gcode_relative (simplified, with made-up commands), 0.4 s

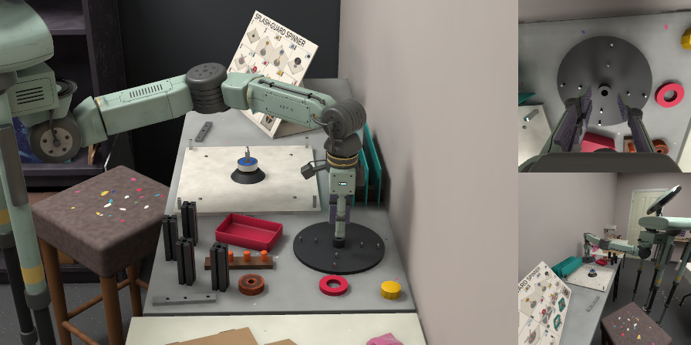R 706 -422 54, 0 0 -100, -56 -83 0, 43. Base. Camera -118 -1516 908, 44 77 -47, 86 -50 -2

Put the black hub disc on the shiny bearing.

G91 G1 X-0.2 Y-0.6 Z-5.9
